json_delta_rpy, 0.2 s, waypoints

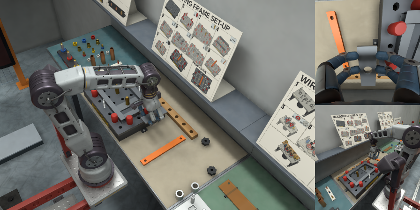R 591 -77 107, 0 -2 -100, 2 100 -2, 34, tips 19 -25 130, 18 25 129, -18 25 129, -18 -25 130. Base. Camera 86 -825 1161, 40 55 -73, 81 -59 0

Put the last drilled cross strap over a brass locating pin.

{"arm": {"position": {"x": -6.5, "y": 54.2, "z": 4.0}, "rotation": {"roll": 0.6, "pitch": -0.1, "yaw": 0.0}, "grip": 0.15, "thumb": {"thumb_x": -0.1, "thumb_y": 16.7, "thumb_z": -8.6}, "index": {"index_x": 0.0, "index_y": -26.5, "index_z": -14.7}, "middle": {"middle_x": 0.0, "middle_y": -28.2, "middle_z": -15.6}, "ring": {"ring_x": 0.0, "ring_y": 28.1, "ring_z": -16.1}}, "base": {"forward": 0.0, "left": -0.1, "turn_left": 0.0}}
